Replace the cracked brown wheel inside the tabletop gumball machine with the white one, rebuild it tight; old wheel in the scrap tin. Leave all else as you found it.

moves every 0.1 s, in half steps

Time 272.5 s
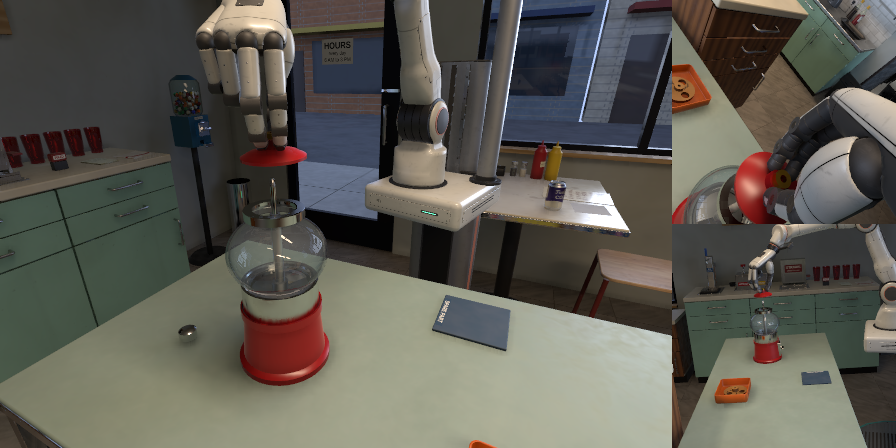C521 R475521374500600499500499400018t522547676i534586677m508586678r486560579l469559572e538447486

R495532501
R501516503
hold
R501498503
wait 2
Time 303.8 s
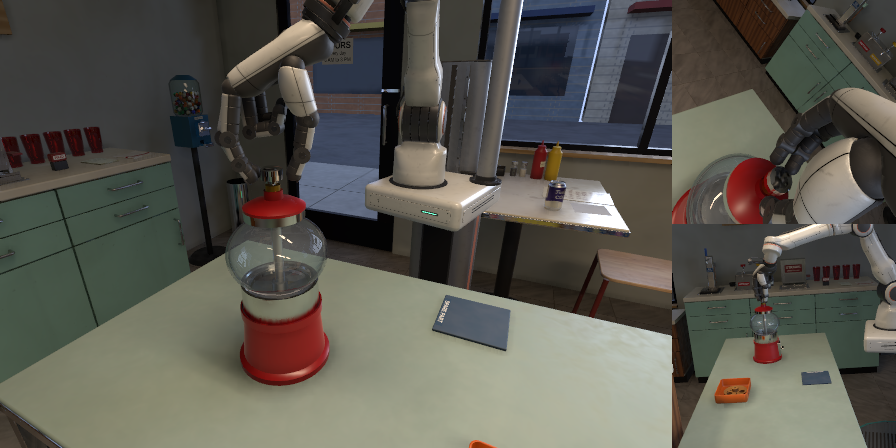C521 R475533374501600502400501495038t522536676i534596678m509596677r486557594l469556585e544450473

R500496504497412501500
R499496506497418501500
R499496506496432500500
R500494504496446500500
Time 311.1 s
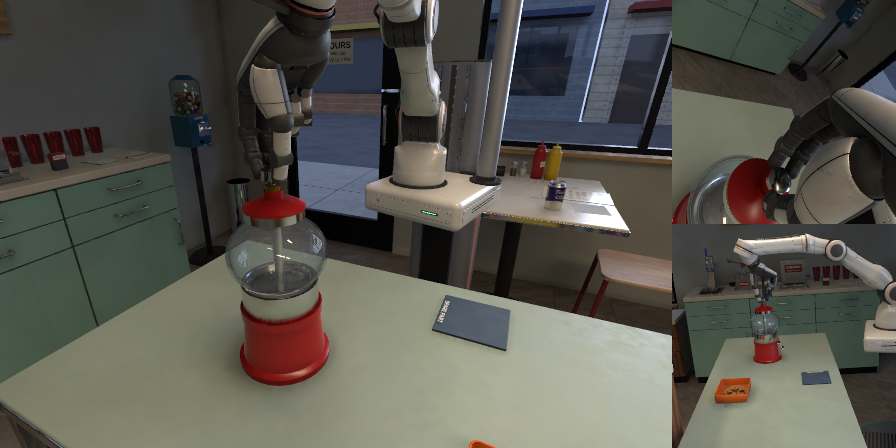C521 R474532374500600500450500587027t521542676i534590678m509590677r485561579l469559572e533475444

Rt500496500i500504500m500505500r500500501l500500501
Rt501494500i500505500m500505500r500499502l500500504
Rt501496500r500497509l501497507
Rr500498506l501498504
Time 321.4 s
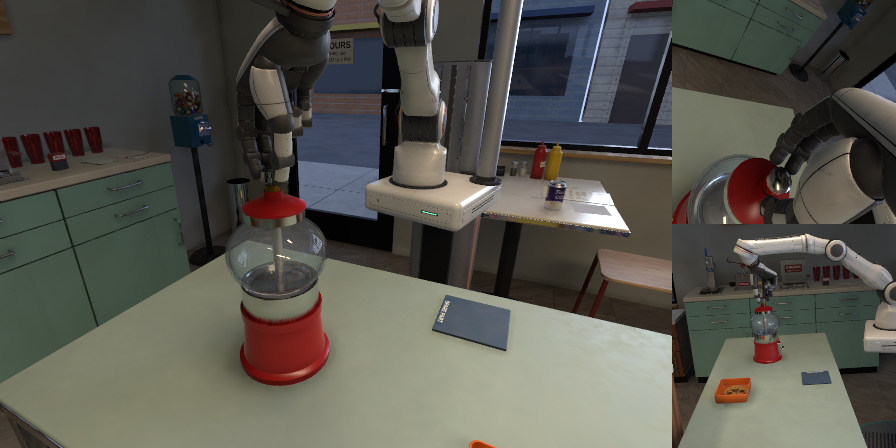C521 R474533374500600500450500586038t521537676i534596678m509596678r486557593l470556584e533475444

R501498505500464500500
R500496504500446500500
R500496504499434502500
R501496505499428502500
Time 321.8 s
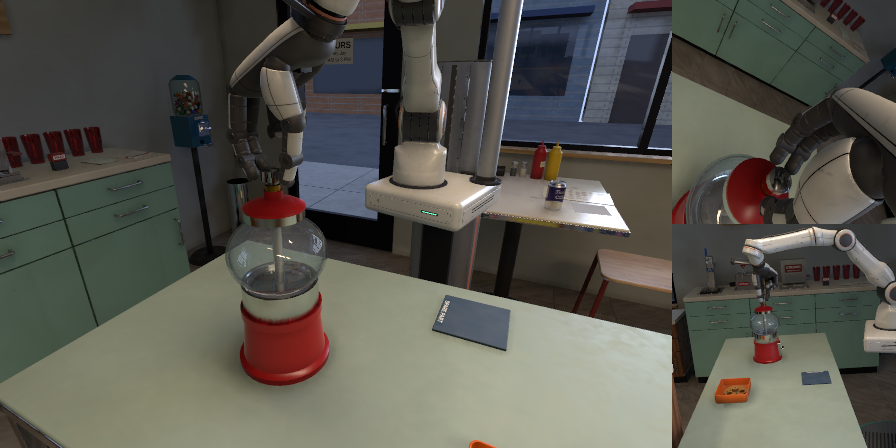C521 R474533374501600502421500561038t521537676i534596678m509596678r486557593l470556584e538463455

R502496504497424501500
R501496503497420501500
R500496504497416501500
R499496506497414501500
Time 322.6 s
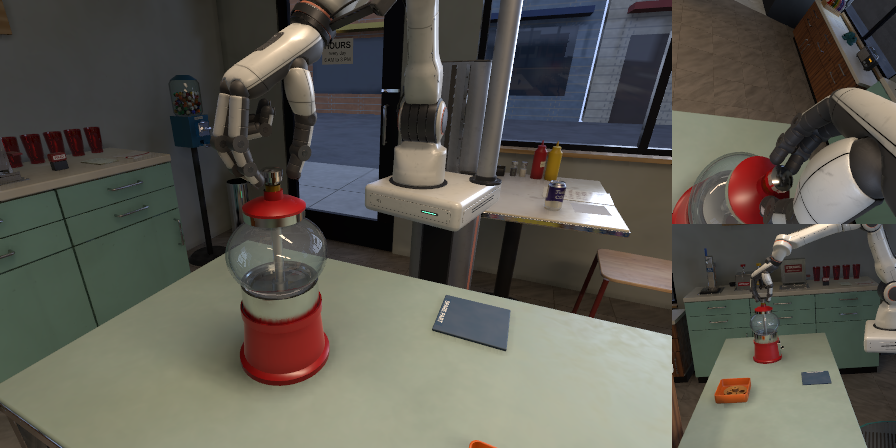C521 R475533374501600502415502447038t521537676i534596678m509596678r486557593l470556584e546445485

R497498505497448501500
R500496504497452501500
R500496504497452501500
R497496505498454499500
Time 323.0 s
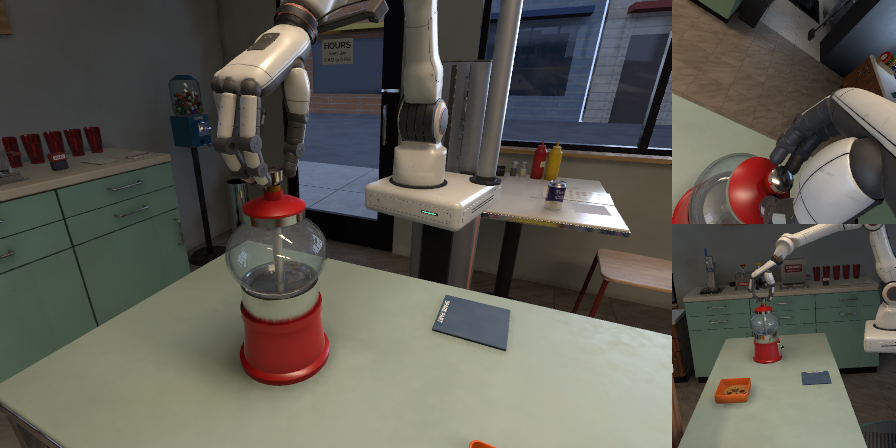C521 R475533374500600502442501419038t521537676i534596678m509596678r486557593l470556584e545445489

R495498504498454499500
R496498502498454499500
R498498503498452499500
R501496503499450497500
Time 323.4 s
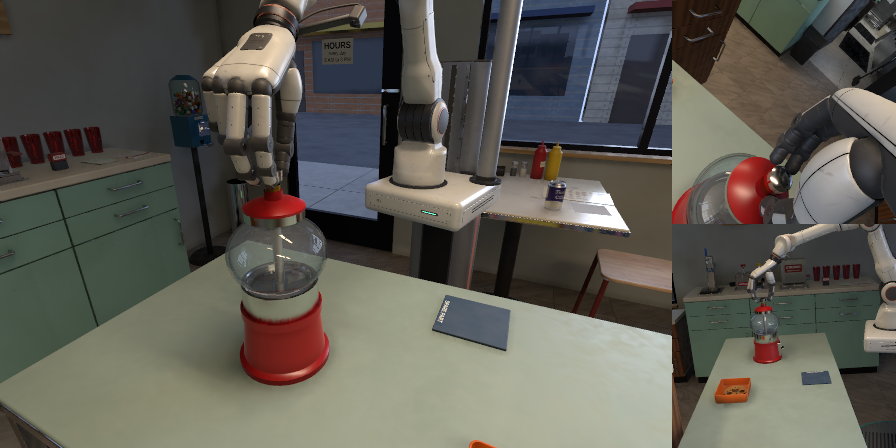C521 R474533374499600501473501404038t521537676i534596678m509596678r486557593l470556584e541446487

R501498503499446497500
R499498502498442499500
R498498503499438497500
R498498503499430497500
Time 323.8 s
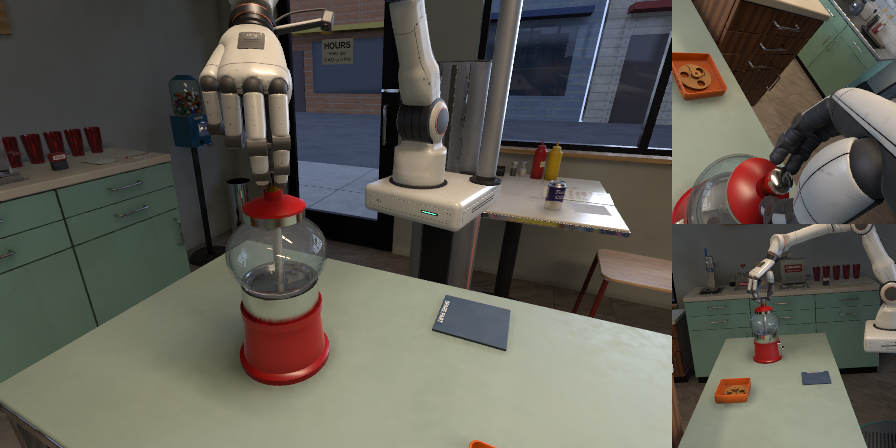C521 R474533374499600501517501401038t521537676i534596678m509596678r486557593l470556584e533449482

R496498502499424497500
R499498502501420498500
R499500502502424497500
R501500503502424497500
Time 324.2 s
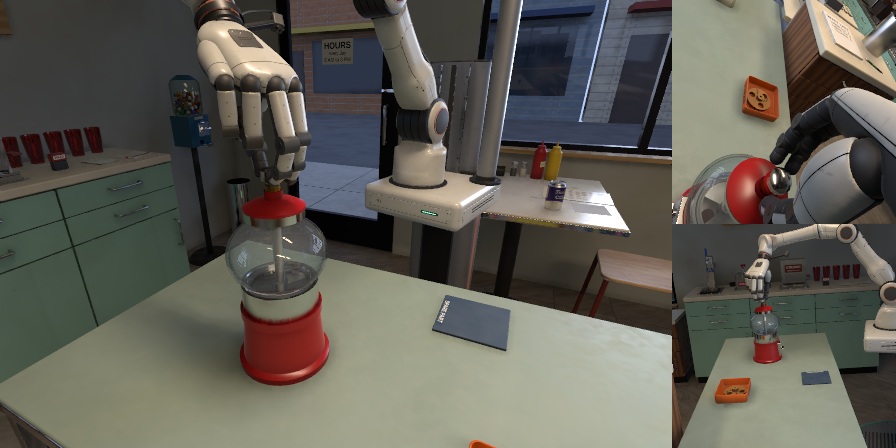C521 R474533374499600500563501422038t521537676i534596678m509596678r486557593l470556584e520460470

R499500502502428497500
R501498503504436498500
R501500503504452498500
R502500501504472498500t500502500i500498500m500498500
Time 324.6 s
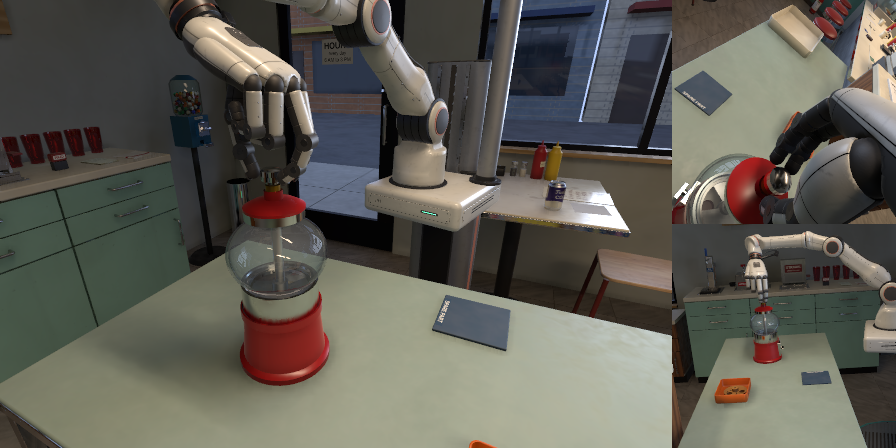C521 R474532374500600499594500465038t521537676i534596678m509596678r486557593l470556584e511475458

R503500502503486499500t500505500i500495500m500496500
R502500504m500496500
R502498504501500498500t500504500i500495500m500496500
Rt500504500i500495500m500496500
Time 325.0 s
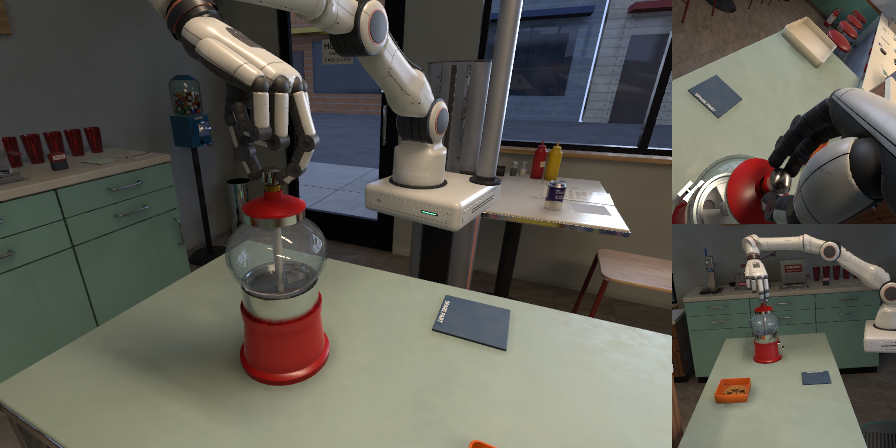C521 R474533374500600500596500471030t522541677i534592678m509592678r486557593l470556584e509479455

Rt500502500i499499500m500499500
Rt501516495i498494497m500494497r500501498l500500498
Rt503532489i497486495m499486494r500500496l501500496
Rt505542482i497480493m499481491r500500496
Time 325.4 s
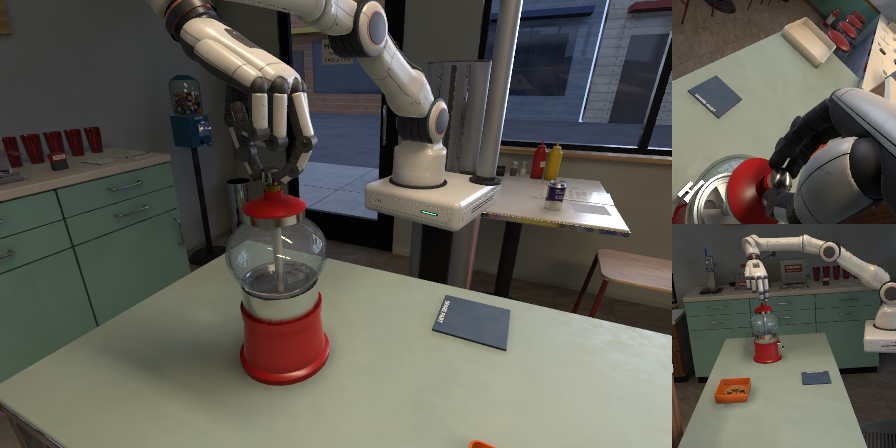C521 R474533374500600500596500471022t522545676i533588677m509588677r486557590l470556581e509479455

R502498504500506500500r500500496l501501496
R502496504500516500500t504542482i497479492m499480491r500500496l501501496
R502496504500532500500r500501496
R502496504500550500500t505540483i497480493m499481492r500501496l500501497
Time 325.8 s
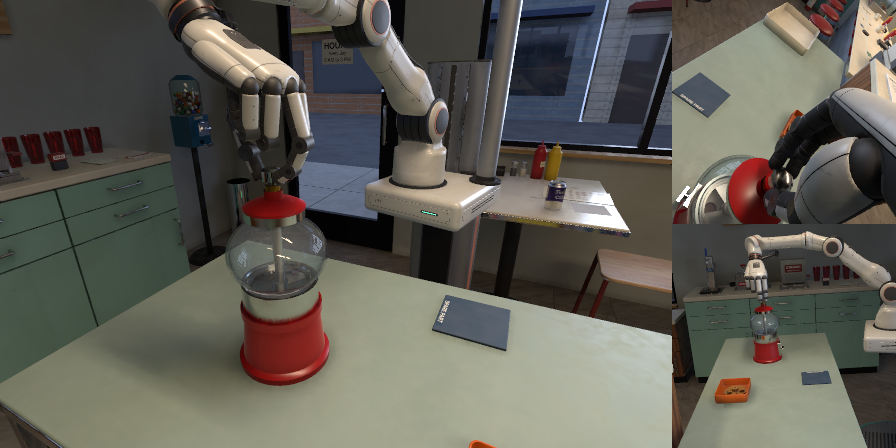C521 R474533374501600502589500455021t520546676i533588677m509588677r486557586l470557577e511474459

R501496503497564501500t505537486i498482494m499482493r500501496l500501497
R501498503497572501500t505534487i498484494m499484493r499501496l500501497
R502498504496580502500t505531489i498485495m500485494r499501497l500501497
R502498504498584503500t505527491i497487496m500487495r499502498
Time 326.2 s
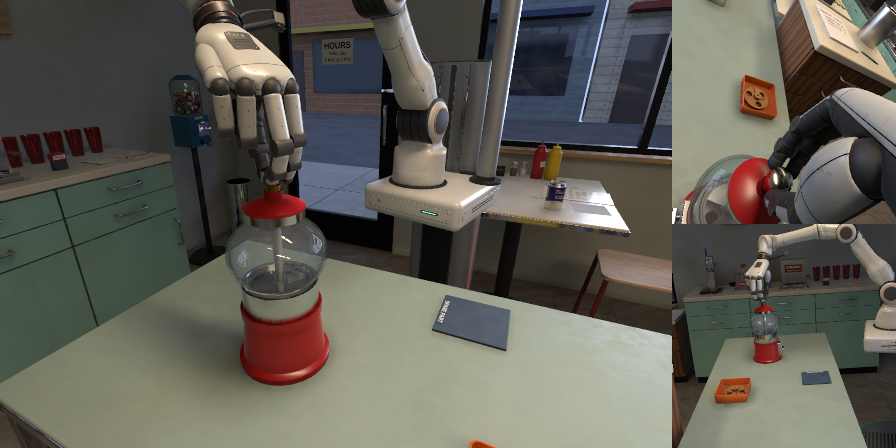C521 R474533374501600502552501415021t520546676i534587677m509589677r486558581l469558573e521458472

R502498504498584503500t505525492i498488497m500488496r500502498l500501499
R502498504496578502500t505524493i498489497m499489496
R502498504496570502500t505523493r500502499
R501498503498564503500t504522493i498489497
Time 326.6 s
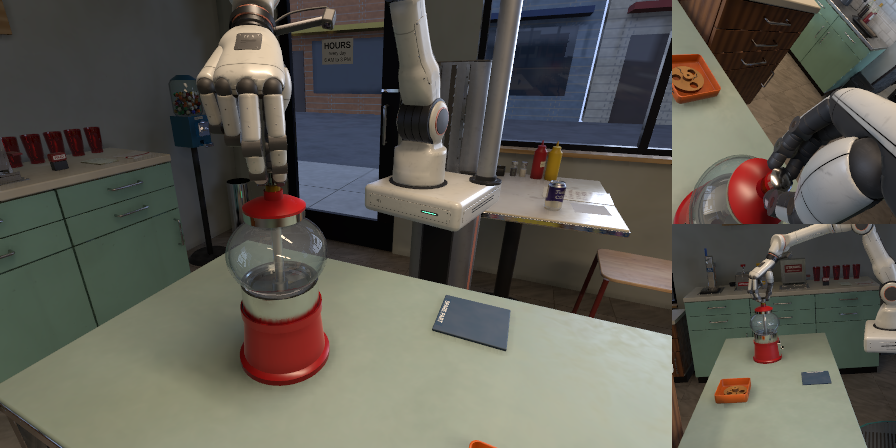C521 R474533374502600501504501400022t520545676i534588678m508589677r486560580l469559572e535448483

R501498503499556502500t504521493i498490497m500490496
R502498504501552503500t504520493
R501498503501548503500
R501498503501546503500t504521493i497489496
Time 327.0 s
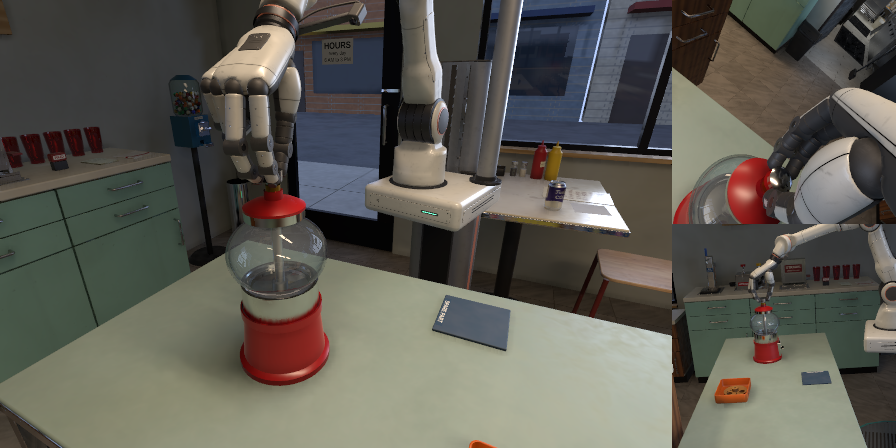C521 R474533374502600501464501407022t521545676i534588678m508588677r486561580l469559572e542445488

R502498504501548503500t504524492i497488496m500489495
R502498504501548503500t504527491i497486495m500488495
R501498503501548503500t504529490i497485495m500486494
R501498503502546501500t504530489i497484495
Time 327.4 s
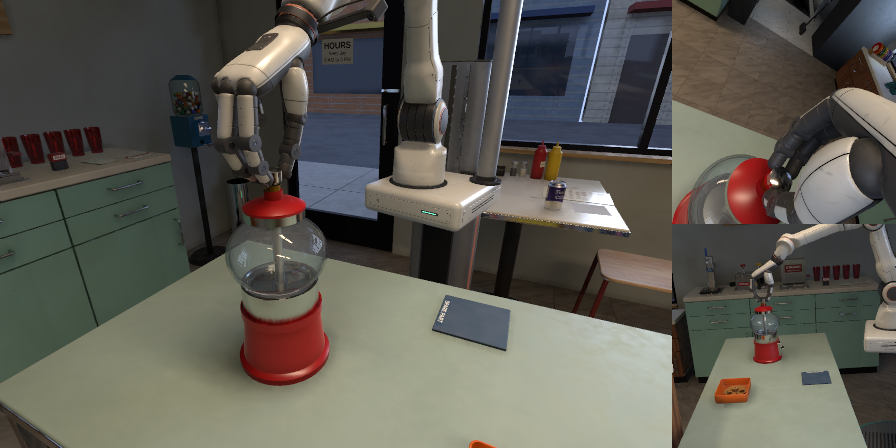C521 R474533374501600500433501426022t522545676i534588678m509588677r486561580l469559572e545444489

R501498503502550501500m499486494
R501498503502558501500
R501498503502562501500
R501498503502570501500t504528490
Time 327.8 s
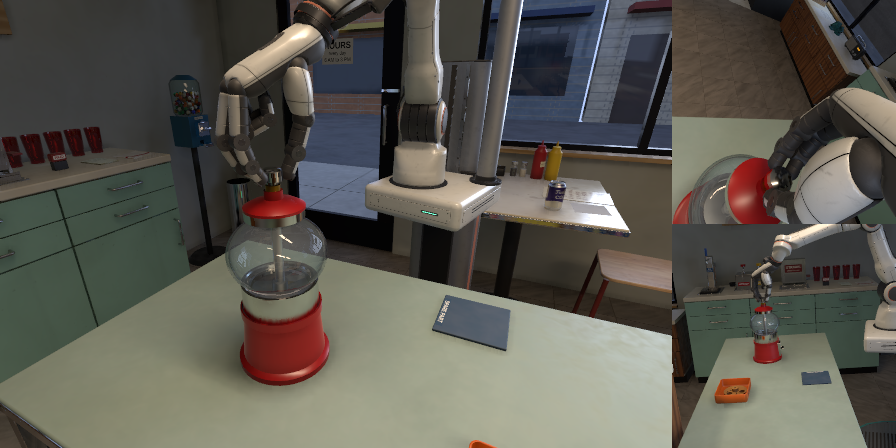C521 R475533374501600500406501465021t522546676i534588678m508588677r486561580l469559572e546446484

R500498504502582501500
R500498504502588501500i498485495m500487495
R499498502503588499500t503527491m500488495
R498498503503584499500
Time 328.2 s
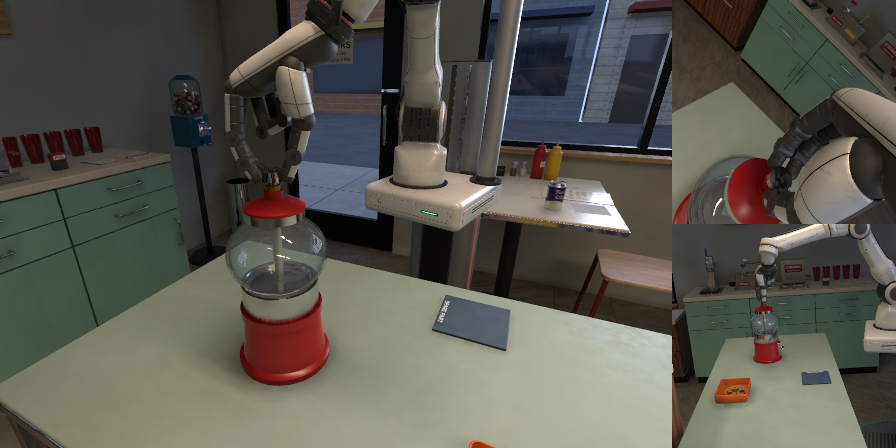C521 R475533374500600500402500522021t522545676i534588678m509588677r486561580l469559572e543452469

R498498503501578498500t503525491i497487495m500489495
R498498503502576497500t503525492i497488496
R500498504502570497500t503524492
R500498504501560498500t503525492
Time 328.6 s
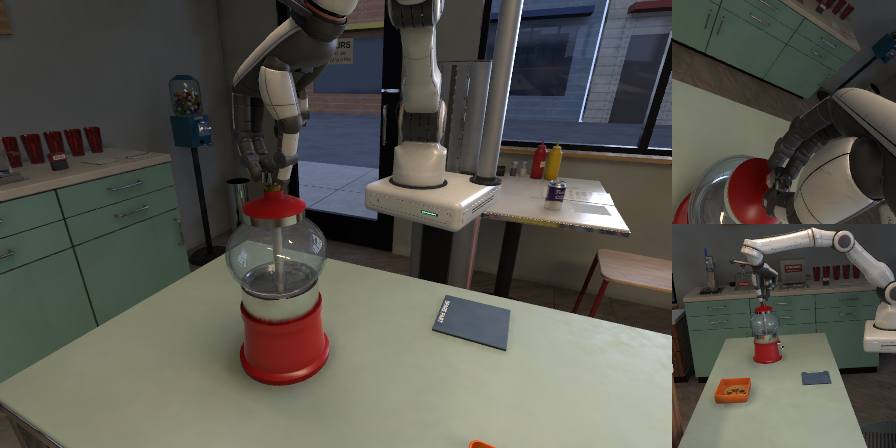C521 R474533374499600500434500576022t522545676i534588678m509588677r486561580l469559572e537466452

R500498504501544498500
R500498504502528497500t502522493i498489497m499491496
R500500504502514497500t501510497i499495498m500496498
R500500504501504498500t500499500i500500499m501500500
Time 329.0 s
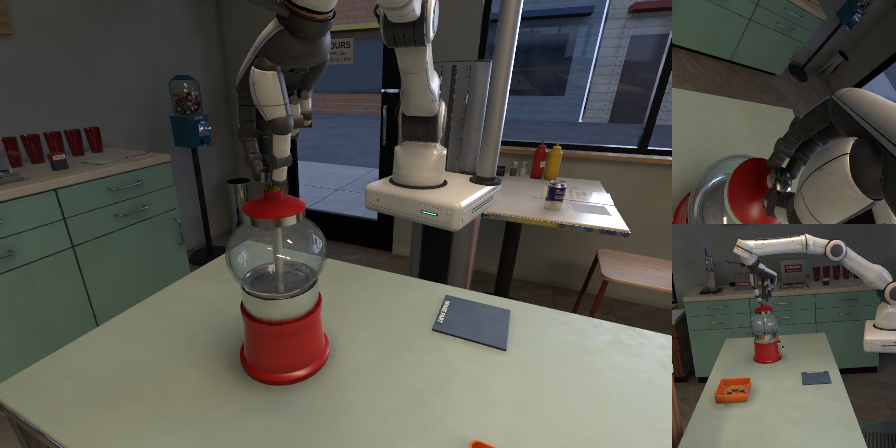C521 R474533373500600501450499587023t521544676i534588677m509588677r486561580l469559572e533475444

Ri500501500m500501500
R501498505t500499500i500502500m500501500
Rt500499500i500502500m500502500
Rt500497500i500504500m500504500
Rt500494500i500505500m500505500r500497504l501497503
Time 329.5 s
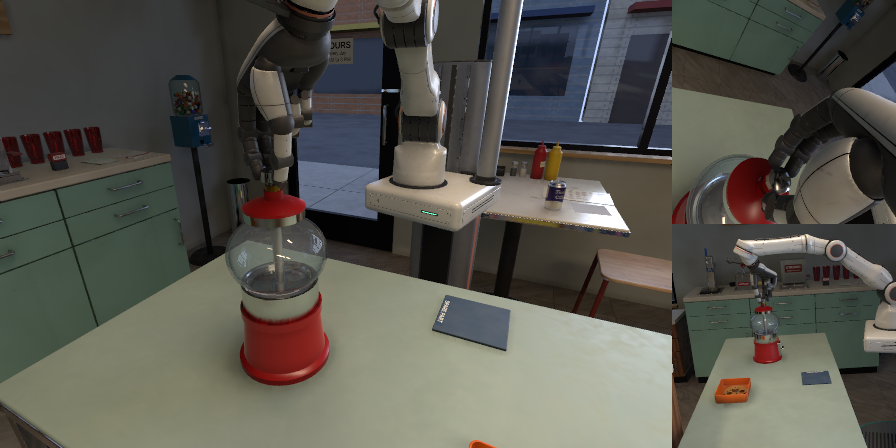C521 R474533374500600501450499586031t522540676i534593677m509592677r486561580l469559573e533475444

Rm500505500r500496506l501497508
Rt500497500r500499507l501497508
Rr500499505l500499503
Rl500500502
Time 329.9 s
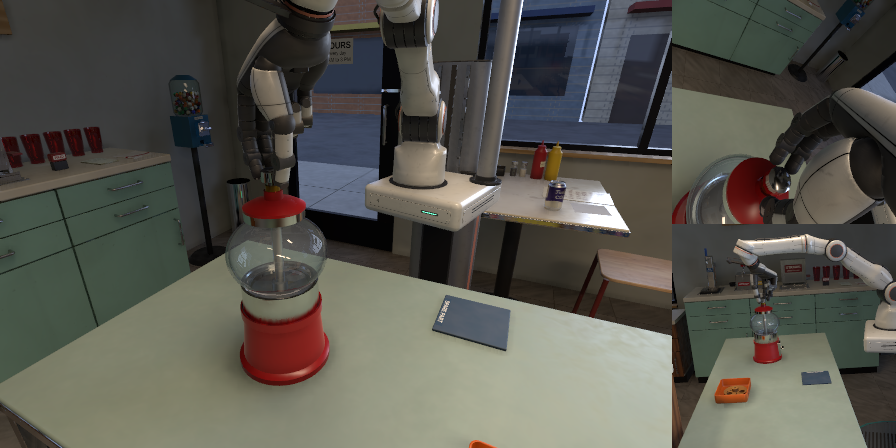C521 R475533374500600501450499586038t521536676i534595677m509596677r486558588l469555580e533475444

Rr500500503l501500502
Rr500500503
Rr500500503l501500503
Rr500500503
